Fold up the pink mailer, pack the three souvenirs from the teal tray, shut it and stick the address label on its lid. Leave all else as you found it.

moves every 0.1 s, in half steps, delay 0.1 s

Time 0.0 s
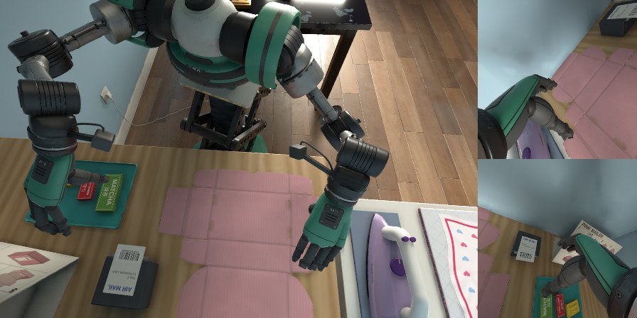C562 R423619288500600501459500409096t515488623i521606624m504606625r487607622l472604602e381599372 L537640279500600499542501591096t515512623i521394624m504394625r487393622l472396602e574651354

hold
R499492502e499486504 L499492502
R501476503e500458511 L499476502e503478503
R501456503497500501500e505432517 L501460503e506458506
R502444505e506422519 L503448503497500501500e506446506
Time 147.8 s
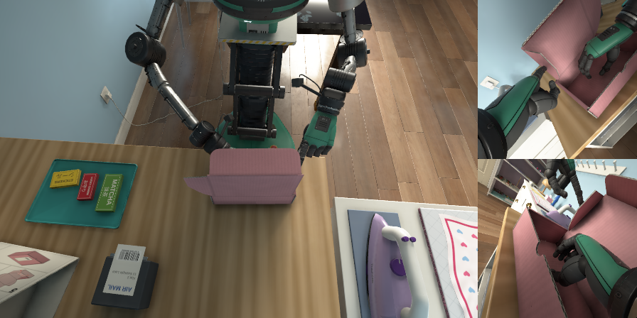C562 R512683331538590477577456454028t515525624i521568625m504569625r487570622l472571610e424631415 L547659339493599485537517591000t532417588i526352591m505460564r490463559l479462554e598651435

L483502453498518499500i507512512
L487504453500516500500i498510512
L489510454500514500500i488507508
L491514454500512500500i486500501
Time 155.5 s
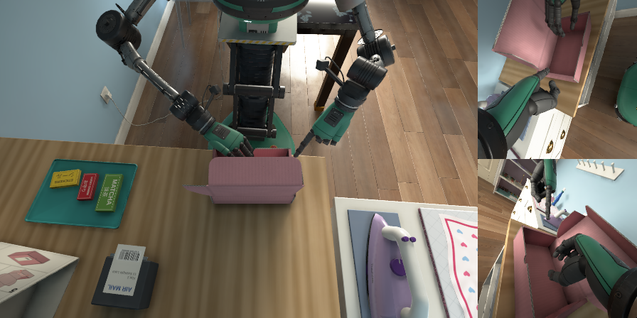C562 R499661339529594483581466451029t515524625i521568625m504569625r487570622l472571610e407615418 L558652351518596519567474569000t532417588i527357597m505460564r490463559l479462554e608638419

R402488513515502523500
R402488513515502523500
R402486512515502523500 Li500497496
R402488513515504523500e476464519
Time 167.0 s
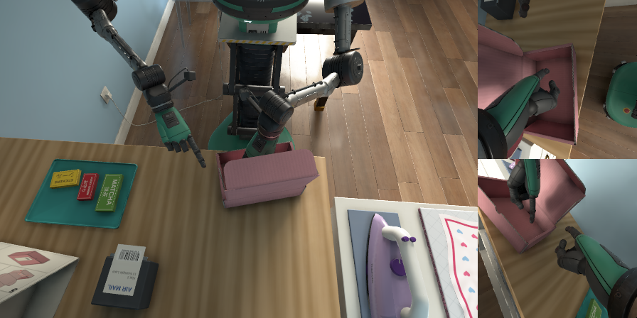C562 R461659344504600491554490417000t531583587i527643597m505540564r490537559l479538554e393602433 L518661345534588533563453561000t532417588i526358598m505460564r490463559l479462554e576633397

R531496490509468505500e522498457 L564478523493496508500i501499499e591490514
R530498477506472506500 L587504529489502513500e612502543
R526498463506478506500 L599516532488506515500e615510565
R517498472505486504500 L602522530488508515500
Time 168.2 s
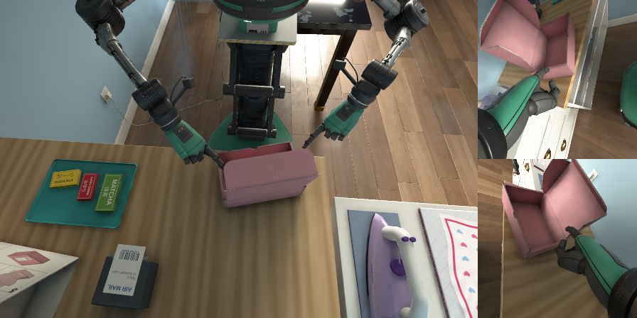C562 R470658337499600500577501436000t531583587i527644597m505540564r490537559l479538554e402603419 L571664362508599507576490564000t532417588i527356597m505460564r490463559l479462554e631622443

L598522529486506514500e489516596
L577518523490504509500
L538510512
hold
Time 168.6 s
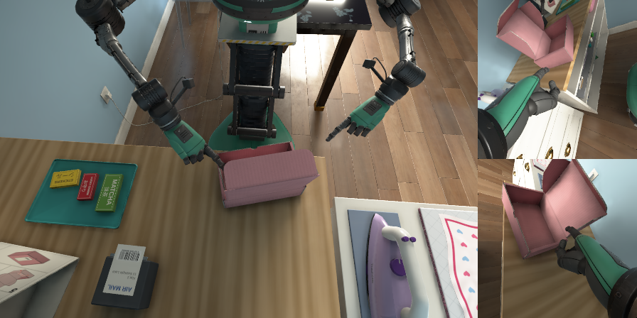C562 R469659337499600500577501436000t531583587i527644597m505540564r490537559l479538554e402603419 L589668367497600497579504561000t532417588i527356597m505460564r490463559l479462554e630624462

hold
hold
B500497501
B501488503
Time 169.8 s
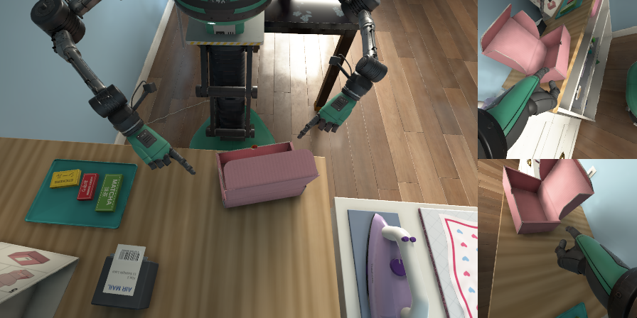C562 R444658333499600500581501441000t531583587i527644597m505540564r490537559l479538554e371603411 L563669371498600498576503565000t532417588i527356597m505460564r490463559l479462554e597624468

B506450513
B504458511
B503467509
R506498502500500500500 B502479506
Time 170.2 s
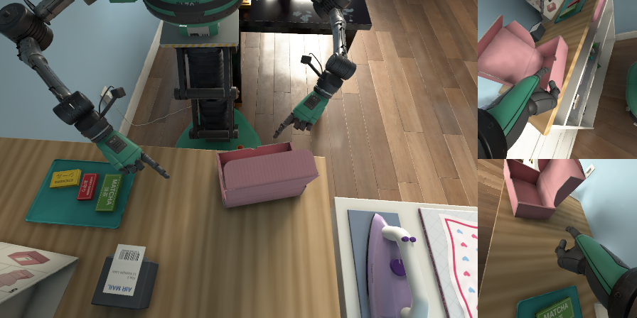C562 R426659329500600500583500444000t531583587i527644597m505540564r490537559l479538554e349603403 L543668372498600498573503569000t532417588i527356597m505460564r490463559l479462554e572624471

L506502502 B501491503
R506498500
hold
hold
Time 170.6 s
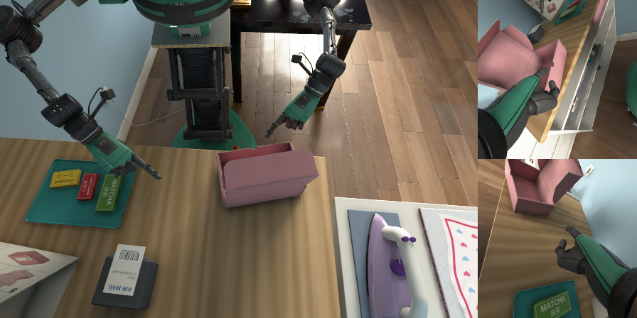C562 R424659329500600500584500445000t531583587i527644597m505540564r490537559l479538554e347603402 L541669372498600498572503569000t532417588i527356597m505460564r490463559l479462554e570624471

hold
hold
Rt495469528i496466524m500502532r500500531l502497523
Rt487434538i494443529m499543561r497538561l498515548
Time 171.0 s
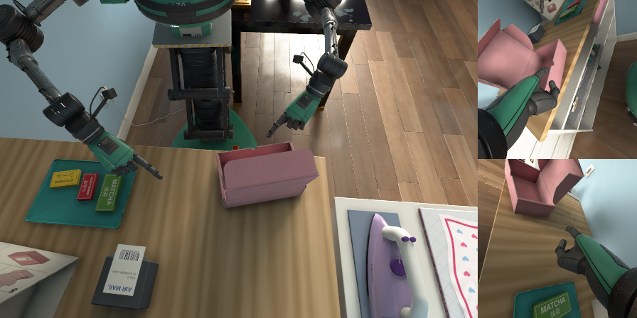C562 R424658329500600500583500445000t531583587i527644597m505540564r490537559l479538554e347603402 L540669372498600498572503569000t532417588i527356597m505460564r490463559l479462554e570624471

Rt489432531i495459521m499551554r496555556l493545551
Rt489448512i498484506m499551526r498559528l492558528
Rt494464501i500506501r500534505l497546503
Rt496474498i500507500m500519500r501518500l500524494
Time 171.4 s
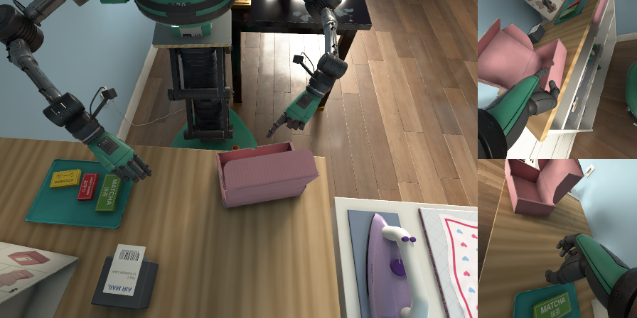C562 R424658329500600500583500445068t518510626i521597625m504590625r487591622l472584610e347603402 L541669372498600498572503569000t532417588i527356597m505460564r490463559l479462554e569624471

Rm500514500l501511495
Rt499492498i500504499r500507499l500508496
Rl499506497
hold
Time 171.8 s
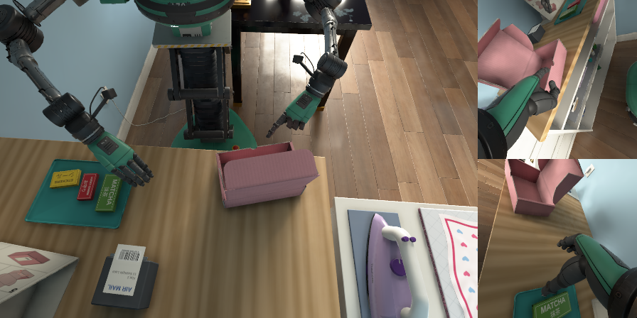C562 R424658329500600500583500445096t515489624i521604625m504605626r488604622l473599605e347603402 L541669372498600498572503569000t532417588i527356597m505460564r490463559l479462554e569624471

R488500498500494500500t500505501i500491501m500495500r500494500l500493503
R467502490500482500500t500511501i500488501m500490499r500488500l500491505
R450502486500472500500t500508501i500488501m500489500r500487500
R445502487500468500500t500506500i500496500m500495500r500495500l500496502
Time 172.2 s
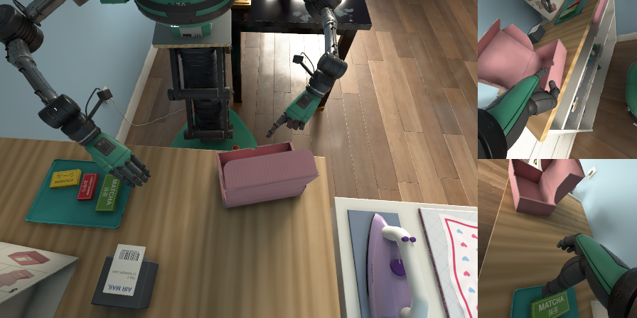C562 R419659327500600500588500452086t515496624i521595625m504598625r488597621l472596606e347603403 L541669372498600498572503569000t532417588i527356597m505460564r490463559l479462554e569624471

R446502485500468500500t500505500i500498500m500495500r500497500l500499501
R446502485500468500500t500511501i500495500m500497500l500499501
R446502485500468500500t500502500i500499500m500499500
R444502484500470500500t500508500i500496500m500497500
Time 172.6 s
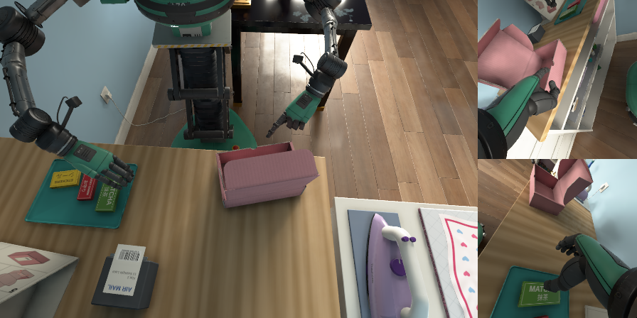C562 R409659324500600500596500472074t515503625i521591626m504593625r488593621l472594608e348604402 L541669372498600498572503569000t532417588i527356597m505460564r490463559l479462554e569624471

R446506485500470500500t500497500i500502500m500499500
R450510486500472500500t500497500
R461526490499476502500
R477550494499486502500
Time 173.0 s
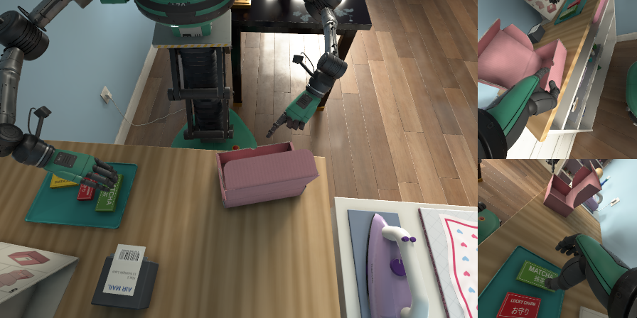C562 R398660321501600500600499493072t515504625i521591626m504591625r488592621l472594608e352605399 L541669372498600498572503569000t532417588i527356597m505460564r490463559l479462554e569624471

R488554498502494501500e519512490
R496530499
hold
R500500500497500501500
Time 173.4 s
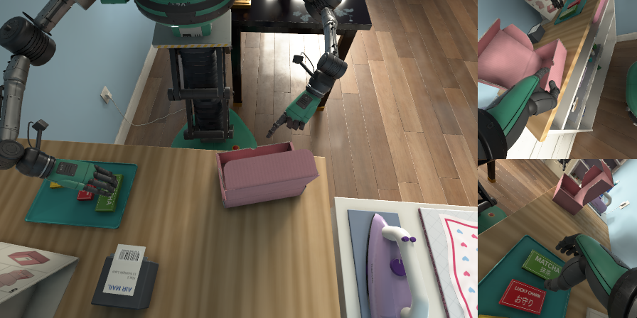C562 R394669320501600501600499500074t515502625i521591626m504591625r488592621l472594608e355607396 L541669372498600498572503569000t532417588i527356597m505460564r490463559l479462554e569624471

hold
R499500502500500500500
hold
R500502500i500499500m500498500r500498500l501498501
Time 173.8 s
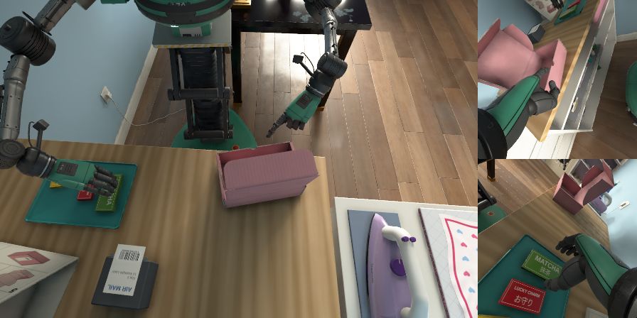C562 R394669320500600500600500501074t515502625i521591626m504591625r488592621l472594608e355607397 L541669372498600498572503569000t532417588i527356597m505460564r490463559l479462554e569624471

R500524500t500502500m500499500
R497552501500502500500t500515500i499493500m500496500
R497558503t500502500i500499500m500499500
R497548501500502500500t500511500i500494500m500496500
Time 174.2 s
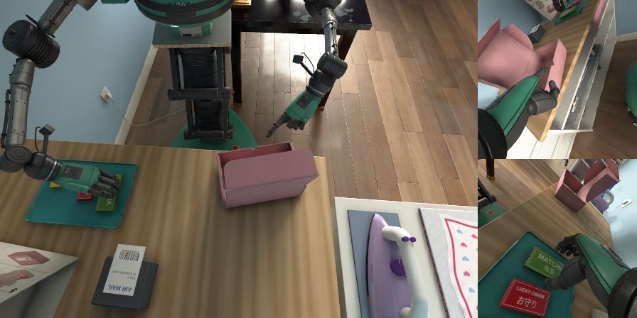C562 R394677321500600501600500500063t515510625i521587626m504589625r488591621l473592608e357610396 L541669372498600498572503569000t532417588i527356597m505460564r490463559l479462554e569624471

R500536500t500493499i500502500m500501500
R500532500
R500518500
Rt500497500
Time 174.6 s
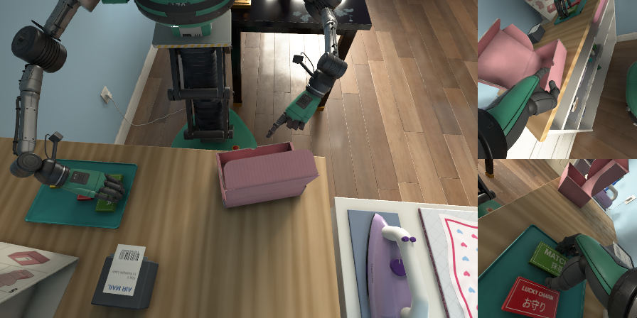C562 R394684321500600501600500499068t515506624i521588626m504589625r488591621l473592608e360613396 L541669372498600498572503569000t532417588i527356597m505460564r490463559l479462554e569624471

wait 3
R500500500
hold
R502500501
hold
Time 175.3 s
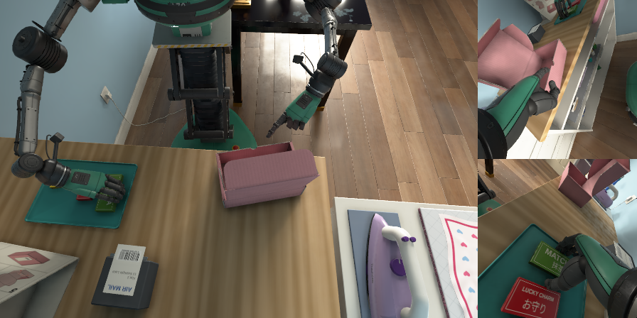C562 R394685320500600500600500499070t515504624i521589626m504589625r488591621l473592608e360614396 L541669372498600498572503569000t532417588i527356597m505460564r490463559l479462554e569624471

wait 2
Rt500505500i500497500m500495500r500495500l500495501
hold
Rt500505500i500496500m500495500r500495500l500495500
Rt500504500i500496500m500495500r500495500l500496500
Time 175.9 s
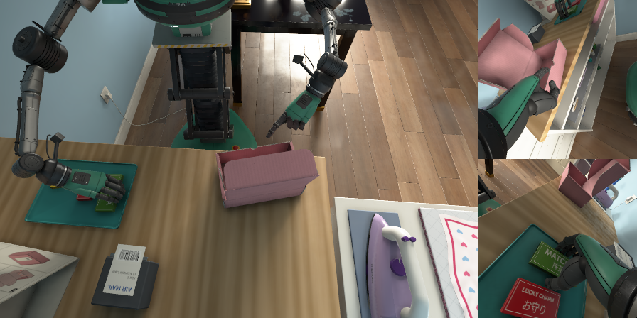C562 R394685321500600500600500499064t515507624i521587626m504586625r488587621l473587609e360614396 L541669372498600498572503569000t532417588i527356597m505460564r490463559l479462554e569624471

Rt500504500i500496500m500495500r500495500l500496500
Rt500504500i500496500m500495500r500495500l500495500
Rt500504500i500496500m500495500r500495500
Rt500499500i500495500m499500500r500495500l500496500
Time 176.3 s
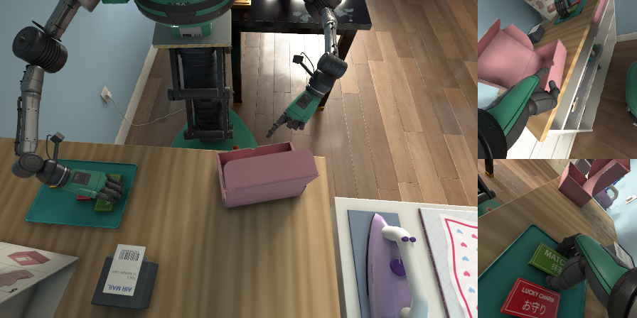C562 R394685321500600500600500499054t515511624i521581626m504580625r488581621l473581609e360614396 L541669372498600498572503569000t532417588i527356597m505460564r490463559l479462554e569624471

Ri500495500m500501500r500501500l500496500
Rt500501500i500499500m500499500r499500500
Rt500508500i500499500m500497500
Rt500513499i500497499m500496499r500499500
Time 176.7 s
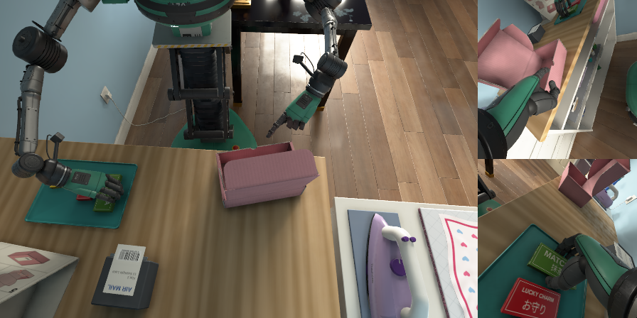C562 R394685321500600500600500499054t515510624i521579626m504580626r487580621l473576609e360614396 L541669372498600498572503569000t532417588i527356597m505460564r490463559l479462554e569624471

Rt500515499i500494499m500496499r501498500
Ri500493499
Rt500514498i500492499m500494499l500498500
hold
Rr500498500
hold
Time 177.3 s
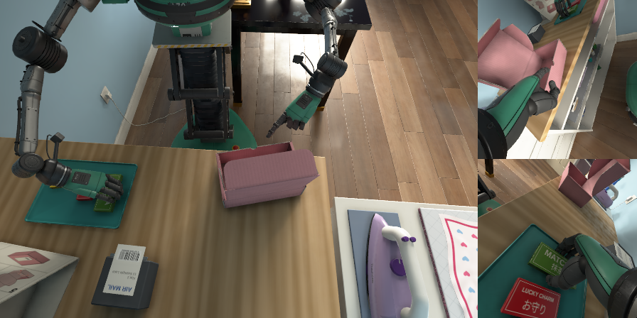C562 R394685321500600500600500499051t516513624i521579625m504579625r488579622l473574609e360614396 L541669372498600498572503569000t532417588i527356597m505460564r490463559l479462554e569624471

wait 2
R500468500
R500434500
R502414501500502500500e468462507
R508412503500504500500
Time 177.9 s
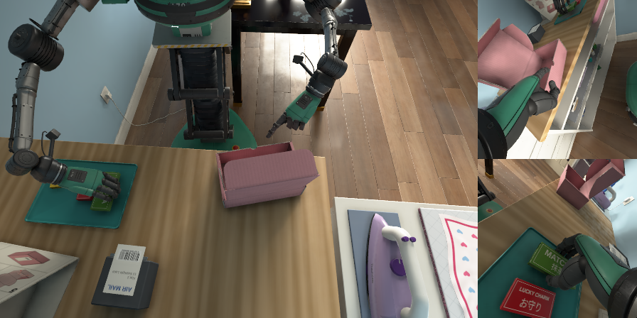C562 R394678320500600500600500499051t516513624i521579625m504579625r488579622l473574609e357611397 L541669372498600498572503569000t532417588i527356597m505460564r490463559l479462554e569624471

R525428507500512500500
R545450512500522500500
R560472517500528500500
R572484519500534500500
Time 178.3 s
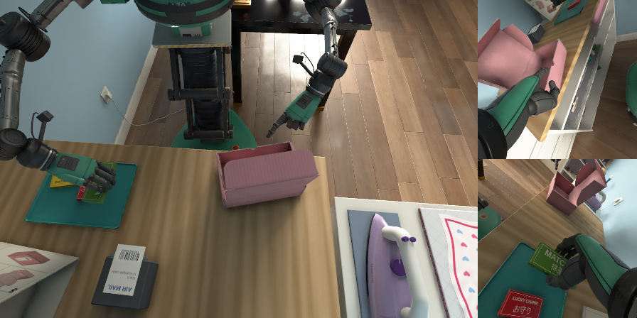C562 R399663322500600500600500490051t516513624i521578625m504579625r487579622l473574609e351605400 L541669372498600498572503569000t532417588i527356597m505460564r490463559l479462554e569624471

R577490522501536498500
R575488521501536498500
R575488521501536498500e496488501
R575488521501536498500e499486496
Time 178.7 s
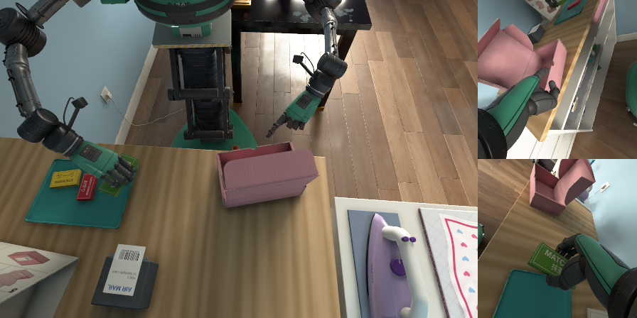C562 R415661326500600500594500465051t516513624i521578625m504579625r487579622l473574609e348605402 L541669372498600498572503569000t532417588i527356597m505460564r490463559l479462554e570624471

R578490524500534500500
R583494528500532500500
R591498531499530497500
R594504534501528498500
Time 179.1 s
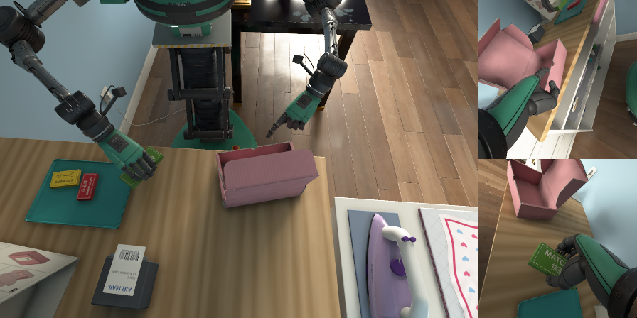C562 R432659331500600500582500443051t516513624i521578625m504579625r487579622l473574609e349603400 L541669372498600498572503569000t532417588i527356597m505460564r490463559l479462554e570624471

R595506536500528500500
R597506537500528500500
R597506537500526500500
R595504536500524500500e570520466
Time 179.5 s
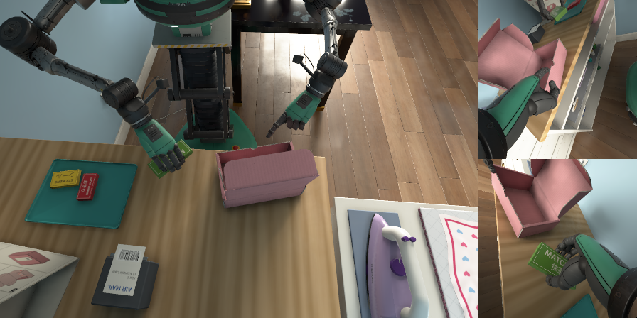C562 R455660340500600500567500426051t516513624i521578625m504579625r487579622l473574609e362609392 L541669372498600498572503569000t532417588i527356597m505460564r490463559l479462554e570624471

R596502528501520498500e578514466
R598498516498516499500e586512467
R600496504500508500500e594508470
R600494494e596504475
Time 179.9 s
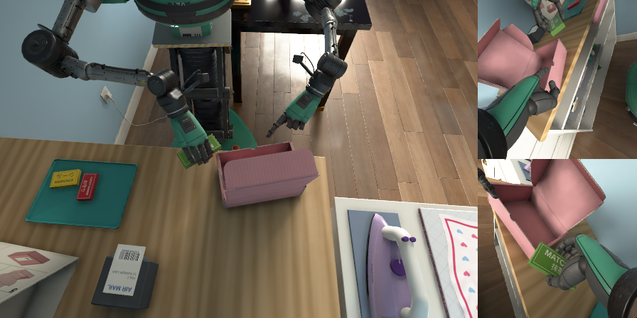C562 R473661345500600500557500418051t516513624i521578625m504579625r487579622l473574609e376611387 L541669372498600498572503569000t532417588i527356597m505460564r490463559l479462554e570624471

R601492485e598498482
R600494481498498499500e600494489
R597500473e601492496
R593508467e600482500
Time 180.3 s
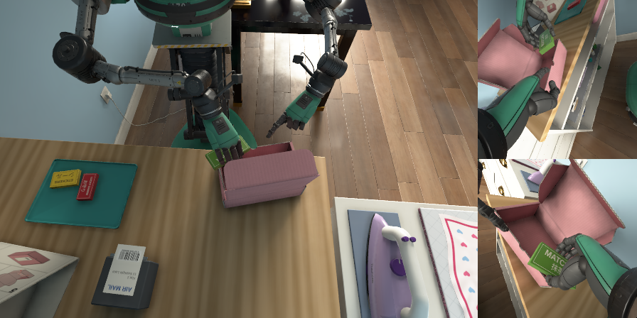C562 R495660343500600501557501418051t516513624i521578625m504579625r487579622l473574609e397611382 L541669372498600498572503569000t532417588i527356597m505460564r490463559l479462554e570624471

R582520468e593478506
R568532469e584490515
R542558479e560514522
R516580491
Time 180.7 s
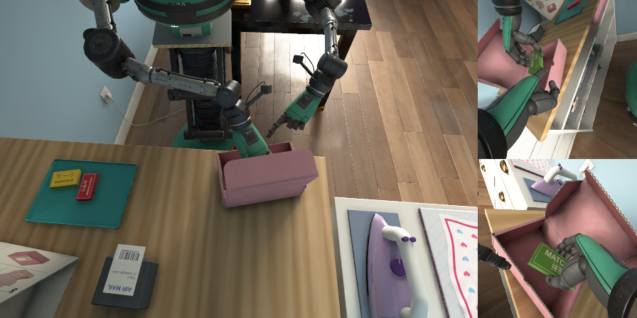C562 R514665336500600500557500418051t516513624i521579625m504579625r487579622l473574609e421609385 L541669372498600498572503569000t532417588i527356597m505460564r490463559l479462554e570624471

R501580496
R499566497
R498550499
R498534499
